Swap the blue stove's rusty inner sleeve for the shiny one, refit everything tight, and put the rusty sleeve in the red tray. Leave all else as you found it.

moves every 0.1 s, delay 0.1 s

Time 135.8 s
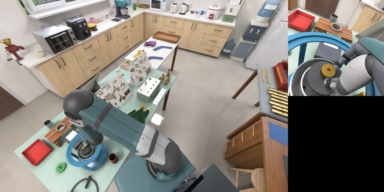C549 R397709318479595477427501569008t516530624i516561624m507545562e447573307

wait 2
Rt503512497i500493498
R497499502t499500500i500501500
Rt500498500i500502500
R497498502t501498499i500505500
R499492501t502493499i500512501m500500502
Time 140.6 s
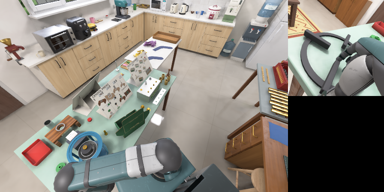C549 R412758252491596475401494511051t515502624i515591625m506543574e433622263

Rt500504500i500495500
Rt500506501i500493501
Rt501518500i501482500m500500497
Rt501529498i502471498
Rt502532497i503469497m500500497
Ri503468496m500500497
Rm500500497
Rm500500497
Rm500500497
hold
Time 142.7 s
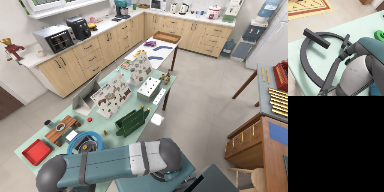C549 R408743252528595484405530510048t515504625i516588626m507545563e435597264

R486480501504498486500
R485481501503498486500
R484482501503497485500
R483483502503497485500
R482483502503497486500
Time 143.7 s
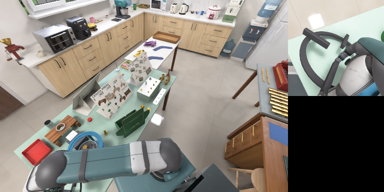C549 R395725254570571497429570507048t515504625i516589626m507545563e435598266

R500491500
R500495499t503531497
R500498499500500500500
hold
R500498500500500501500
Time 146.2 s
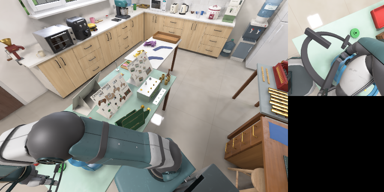C549 R395661268569572490429569514047t516506625i515590625m507545563e455556278

R502500542500509501500
R501500542500509501500
R502500542500508501500
R502500542500508502500
R501501542500509502500
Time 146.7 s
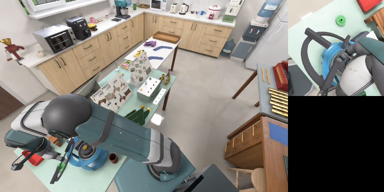C549 R396662291566572479433570525047t515506625i514590625m507545563e456556290

R501503541500509501500
R501504538500508501500
R501504532500506501500
R500503525500505502500
R500502518500504502500t500529497i503467496
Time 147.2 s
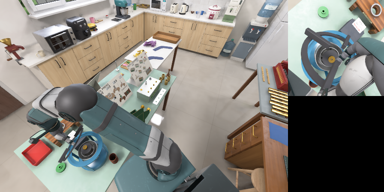C549 R396665311563572469437570534047t516506625i514590625m507545563e455559299

R500501513500503501500
R500500507500502501500
hold
hold
hold
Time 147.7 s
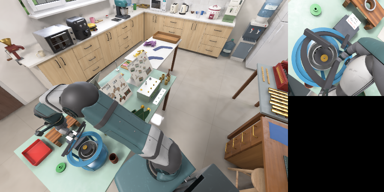C549 R396666316561572467438569537047t514506625i515590625m507545563e455560301

hold
R501502499501500501500
R502506498501501502500
R503508496501501503500
R504508496502501504500
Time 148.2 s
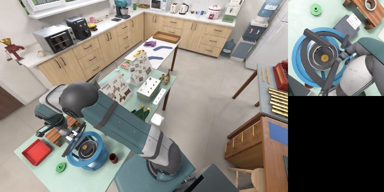C549 R397669315560573467438569538047t514506625i515590625m507545563e455560301

R509509494503502508500t503529497
R514511492505503513500
R516512491505503515500
R516514492505502515500
R515516493505502515500
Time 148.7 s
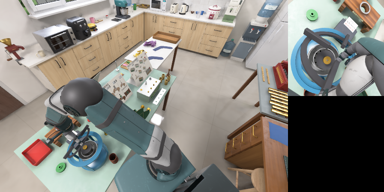C549 R402676312544584470428554544047t514506625i515590625m507545563e461552298

R514517493505502515500
R513517494505502515500
R513518494505502515500
R511519495505501515500
R510519496504501515500
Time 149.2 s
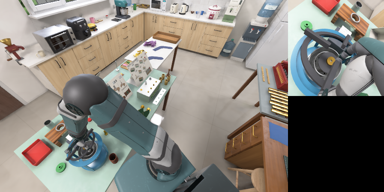C549 R408687308519595476418529550047t515505625i515590625m507545563e462551297

R508518497504501514500
R507517497504501513500
R506515498504500512500
R505513499503500510500
R503511499503500508500
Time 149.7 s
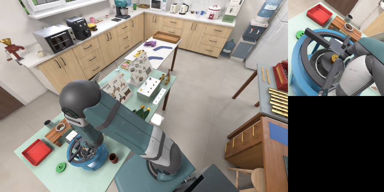C549 R411697306496598482415506552047t515505625i515590625m507545563e455558299

R503509499502500508500
R503507499502500507500
R502506500502500506500
R501505500502500505500
R501503500501500504500
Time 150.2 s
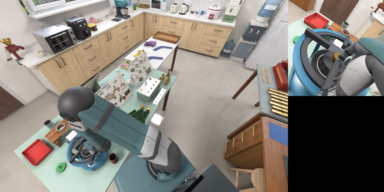C549 R412702306485598485415495552047t515505625i515589625m507545563e450566301

R501501500
hold
hold
R501500501500500500500t501523499i502475499
R501499501t500508500i501492500
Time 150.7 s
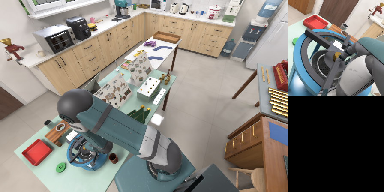C549 R412703306483597486415493552048t515505625i515589625m507545563e449567301

Rt500499500i500501500
R501498501t500497500i500503500
R501492501t500496500i500505500
R501486500t500493500i500508500m500499505
R501479501500501500500i500505500m500500506
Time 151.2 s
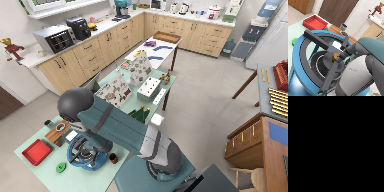C549 R412700306483597486415492553056t515499625i515596625m507544564e452563300

R503474505499503501500m500500506
R511480517498508502500m500500506
R518490529497513502500m500499505
R521498534496516502500
R522503533496516503500
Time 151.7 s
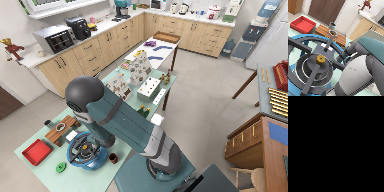C549 R418692316477596485426493567061t515495625i515598625m506543573e460556305

R524509529496516504500
R526514525496516504500
R529522518495515504500
R530530509495514505500
R527536498495512506500m500500501
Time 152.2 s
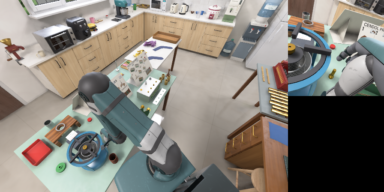C549 R431701327465592484448495585061t515495625i515598625m506543574e457568319

R524539488495509506500
R520539482495506506500
R518538478495504505500
R515534479495503504500
R512529481496501503500
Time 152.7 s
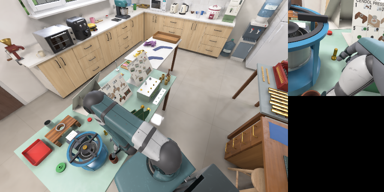C549 R442721317454587480459499591061t515495625i515598625m506543575e446600325

R509523485498500502500
R507517489499500502500
R504509494
hold
hold
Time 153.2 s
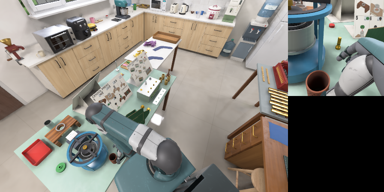C549 R445729312451585478459500591061t515495625i515598625m506543575e443612323

R500500500
R499502499t500504500i501495500
R493511497500498500500
R488521495500496500500t500504500i500495500
R487522494500496500500t500504500i500496500
R490519495500497500500t500504500
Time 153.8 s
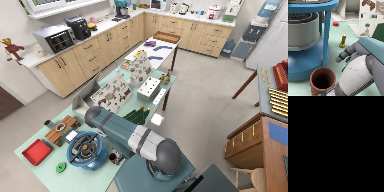C549 R441736310452585476455500589052t515500625i515592625m506543575e442617320

R492514496500497500500t500501500i500499500
R494510498t500506500i500493500m500500499
R497506499t500501500i500499500m500501500
Rt500506500i500493500m500500499
Rt500499500i500503500m499500500
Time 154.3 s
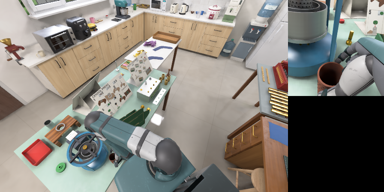C549 R438741309453585475452500588044t515506625i515585626m506544574e441621318

R501499500
Rt500503500i500496500
Rt500503500i500496500
Ri500496500m501500500
Rt500503500i500496500
hold
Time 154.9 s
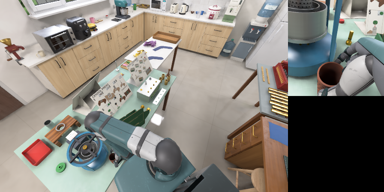C549 R438741309453585475452500588040t516508625i515583626m506543574e441621318

Ri500495500
Rt500503500i500495500
Ri500495500
Rt500503500i500495500
hold
Rt500508499i501491498m500500498
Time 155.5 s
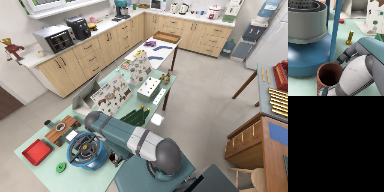C549 R438741309453585475452500588035t515511625i515577626m507543574e441621318

Rt501515498i502485497m500500497
Rt501516498m500500497
Rt501518498i501484497m500500497
Rm500500497
Rm500500497
Rm500500497
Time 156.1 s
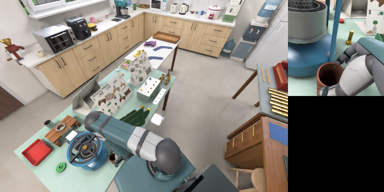C549 R438741309453585475452500588033t515512624i515575625m507544569e441621318

hold
R500497500m500500497
R500494500
R500492500
R500490500m500501498
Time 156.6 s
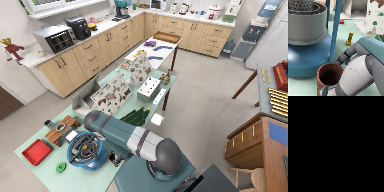C549 R438739309453585475452500588033t515512624i515575625m507544565e440619318

R500486500
R500484500
R500490500
R500496500
hold
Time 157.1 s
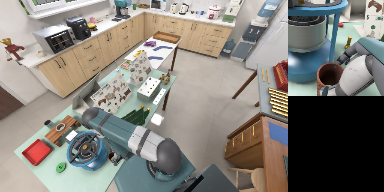C549 R438733309453585475452500588034t515512624i515575625m507545563e440613318

hold
R501500491500497500500
R502500482500494500500
R502500472500491500500
R501500465500488500500
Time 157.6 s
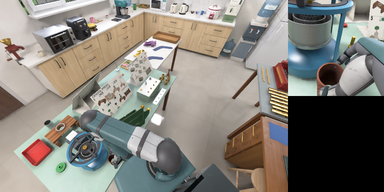C549 R439733302455585472446499584034t515512624i515575625m507545563e438615312

R496500460500486500500
R490499458499485500500
R483497459499485500500
R477496461500485500500
R473494465500487500500t499517498
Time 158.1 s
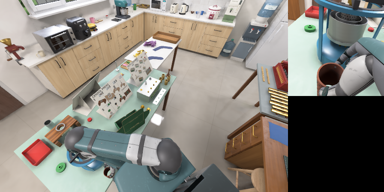C549 R433732281465585461425500566034t515512624i515575625m507545563e432612290

R471491467500488500500
R470488468500490500500
R469485471499491500500
R468481474500493500500
R468479477500494500500
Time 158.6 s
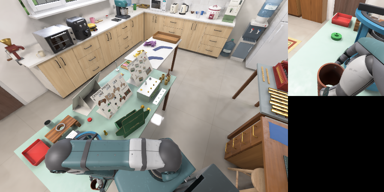C549 R417726265473585455414500552033t514512624i515575625m507545563e433597275

R468476480500495500500t502517498
R469473483500496500500
R471472487
R473472490499499500500
R477474493500499501500
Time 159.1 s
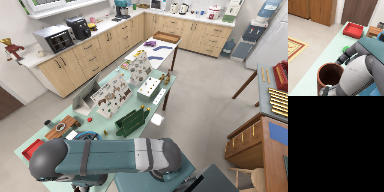C549 R400712256475585453412500547033t514512624i515575625m507545563e439580270

R483479496
R491488498500500500500
hold
hold
hold
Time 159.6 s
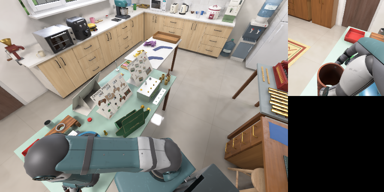C549 R396706255476585453411500546033t514512624i515575625m507545563e442575270

R500500500 B503500503
B512500511
B524500523
B537501535
B547502545
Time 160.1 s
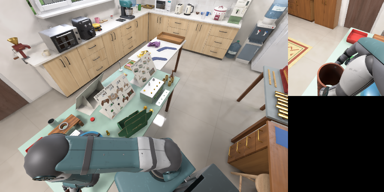C549 R395706255475585453411500546033t514512624i515575625m507545563e441575271

R499500500 B555503552
R500500499 B560503556
B564503559
B564503559
R500500500500500500500 B562503558
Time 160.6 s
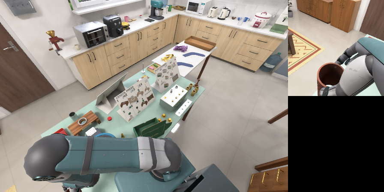C549 R396706255476585453411500546033t514512624i515575625m507545563e442575270

R500500499 B556503553
B549503546
B538502536
B527501524
R501499500 B515501512
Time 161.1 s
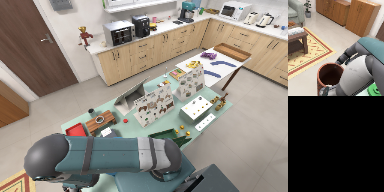C549 R396706254476585453411500546033t514512624i515575625m507545563e442575269

hold
hold
hold
hold
hold
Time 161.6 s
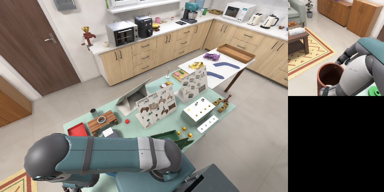C549 R396706255475585453411500546033t514512624i515575625m507545563e442575270

R500500501
hold
hold
R497501508500502500500 B500500500
R494502516500504500500
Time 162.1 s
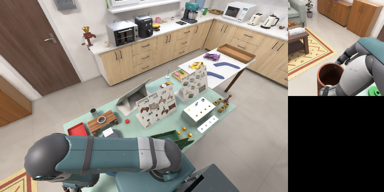C549 R395706256475585453412500547033t514512624i515575625m507545563e441575271

R491504526500506500500
R488506534500508500500
R485507540500509500500
R483507544500510500500
R483507547500510500500
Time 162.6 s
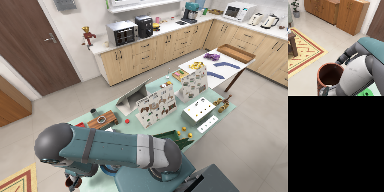C549 R388710274469585457420500559033t514512624i515575625m507545563e439579282

R483507548500510500500
R483507548500510500500
R483508547501509500500
R483508547501509500500t502517498
R483507548500509501500
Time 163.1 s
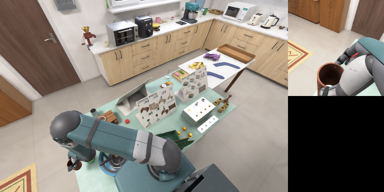C549 R378714298462585463431500572033t515512624i515575625m507545563e438585296

R483506548500508501500
R484507547501508500500
R484508547501507500500
R484508547500507500500
R483507547500507500500
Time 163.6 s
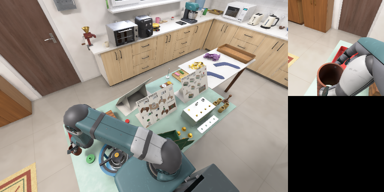C549 R368718323457585469442500581033t515512624i515575625m507545563e439593308

R483506547500507500500
R484507546501506500500
R486507543501505501500
R489505535500505501500
R492503527500504500500
